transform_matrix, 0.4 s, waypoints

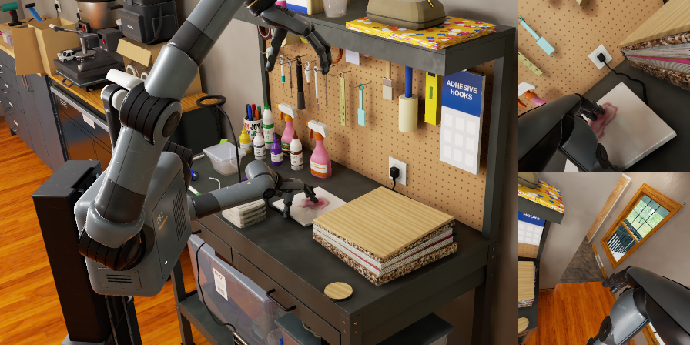R 430 81 703, 0 0 -100, 100 0 0, 96, tips 17 -13 122, 29 106 123, 6 107 125, -18 107 121. L 315 672 26, 13 15 -98, -70 -68 -20, 96, tips 17 13 122, 29 -106 123, 6 -107 125, -18 -107 121. Camera 645 -1255 1115, -21 88 -44, 98 19 -8
right matrix: 0.000 1.000 0.000 0.430 1.000 0.000 0.001 0.081 0.001 0.000 -1.000 0.703; gripper: 0.096; thumb: 0.017 -0.013 0.122; index: 0.029 0.106 0.123; middle: 0.006 0.107 0.125; ring: -0.018 0.107 0.121
left matrix: 0.702 -0.700 0.135 0.315 -0.712 -0.685 0.154 0.672 -0.016 -0.204 -0.979 0.026; gripper: 0.096; thumb: 0.017 0.013 0.122; index: 0.029 -0.106 0.123; middle: 0.006 -0.107 0.125; ring: -0.018 -0.107 0.121

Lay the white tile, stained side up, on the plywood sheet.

right matrix: 0.000 1.000 0.000 0.430 1.000 0.000 0.001 0.082 0.001 0.000 -1.000 0.702
left matrix: 0.701 -0.700 0.136 0.328 -0.713 -0.684 0.155 0.686 -0.016 -0.206 -0.978 0.030
